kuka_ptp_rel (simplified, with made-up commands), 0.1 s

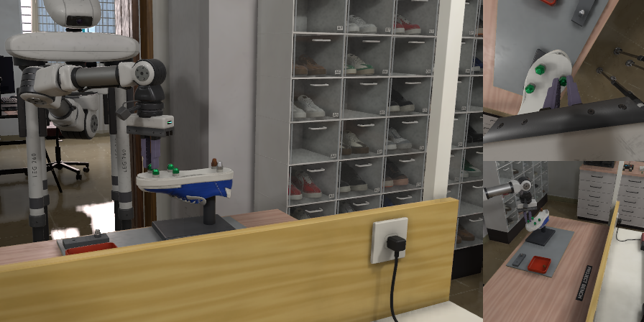R joints 24 114 -91 76 -66 95 96, 797 160 192, 0 0 -100, -68 -73 0, 14. Torso joints 600. Camera 2117 -28 479, -93 30 -21, 30 95 1

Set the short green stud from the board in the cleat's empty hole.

PTP_REL {A1 -0.03, A2 -0.02, A3 -0.03, A4 -0.05, A5 -0.01, A6 0.00, A7 -0.03}
GRIP(25.6)
